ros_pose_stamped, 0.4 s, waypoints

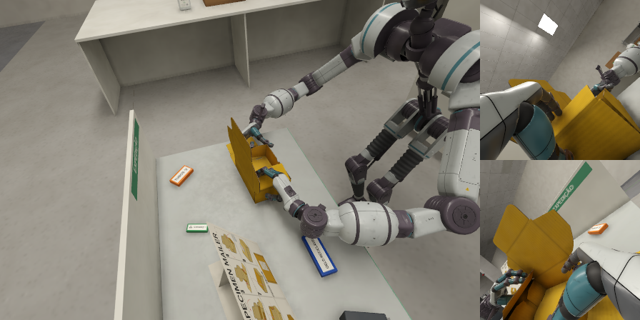R 751 -109 72, -3 98 -19, 100 4 4, 86, tips 21 -20 148, 22 117 155, 9 55 93. L 802 115 91, 37 -73 -57, -3 61 -79, 72, tips 21 -12 153, 30 -104 155, 6 -104 155. Base. Camera 1061 719 904, -19 -68 -71, -94 34 -8
right_pose: {position: {x: 0.7511, y: -0.1094, z: 0.0720}, orientation: {x: -0.525, y: -0.566, z: -0.453, w: 0.446}}
right_gripper: {position: 0.0856}
right_thumb: {thumb_x: 0.0208, thumb_y: -0.0201, thumb_z: 0.1476}
right_index: {index_x: 0.0223, index_y: 0.1173, index_z: 0.1554}
right_middle: {middle_x: 0.0086, middle_y: 0.0545, middle_z: 0.0931}
left_pose: {position: {x: 0.8020, y: 0.1150, z: 0.0907}, orientation: {x: -0.096, y: 0.882, z: -0.431, w: 0.165}}
left_gripper: {position: 0.0718}
left_thumb: {thumb_x: 0.0210, thumb_y: -0.0119, thumb_z: 0.1531}
left_index: {index_x: 0.0297, index_y: -0.1041, index_z: 0.1546}
left_middle: {middle_x: 0.0057, middle_y: -0.1042, middle_z: 0.1545}
base: {forward: 0.0000, left: 0.0000, turn_left: 0.000}

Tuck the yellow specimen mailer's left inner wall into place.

right_pose: {position: {x: 0.7516, y: -0.1096, z: 0.0684}, orientation: {x: -0.530, y: -0.558, z: -0.450, w: 0.452}}
right_gripper: {position: 0.0838}
right_thumb: {thumb_x: 0.0209, thumb_y: -0.0184, thumb_z: 0.1487}
right_index: {index_x: 0.0201, index_y: 0.1169, index_z: 0.1551}
right_middle: {middle_x: 0.0086, middle_y: 0.0546, middle_z: 0.0935}
left_pose: {position: {x: 0.8027, y: 0.1150, z: 0.0899}, orientation: {x: -0.096, y: 0.882, z: -0.430, w: 0.164}}
left_gripper: {position: 0.0715}
left_thumb: {thumb_x: 0.0210, thumb_y: -0.0118, thumb_z: 0.1531}
left_index: {index_x: 0.0297, index_y: -0.1031, index_z: 0.1546}
left_middle: {middle_x: 0.0057, middle_y: -0.1048, middle_z: 0.1546}
base: {forward: 0.0001, left: 0.0001, turn_left: 0.001}
